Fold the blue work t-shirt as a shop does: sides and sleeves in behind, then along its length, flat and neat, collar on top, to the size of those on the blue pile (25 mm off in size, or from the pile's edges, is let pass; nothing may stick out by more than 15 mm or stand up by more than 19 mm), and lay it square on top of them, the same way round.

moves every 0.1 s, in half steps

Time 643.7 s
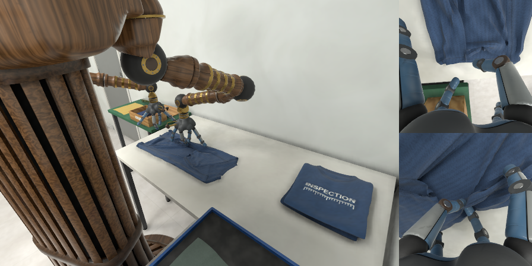C528 R465663528501600501542499591000t500489680i615500677m500509680r376500674e539562460 L412650575500600500492500400053t500537679i645500659m500464679r354500658e318547541

R490508487
R492506490e494502507
hold
R498500496
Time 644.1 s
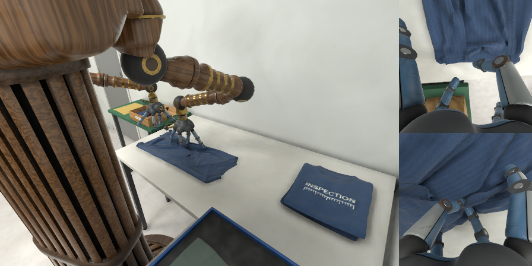C528 R464665526501600501542499591000t500489680i615500677m500509680r376500674e538563460 L412650575500600500492500400053t500537679i645500659m500464679r354500658e318547541

hold
hold
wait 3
R502500499
hold
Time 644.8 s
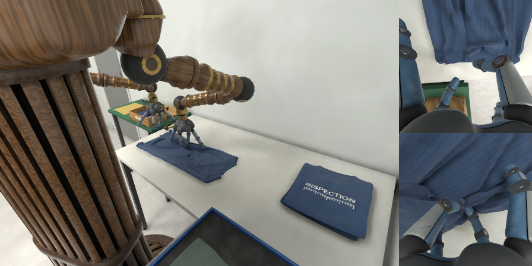C528 R464665526500600501542499591000t500489680i615500677m500509680r376500674e539563460 L412650575500600500492500400053t500537679i645500659m500464679r354500658e318547541

hold
hold
R500504500
R503508501
R503512503
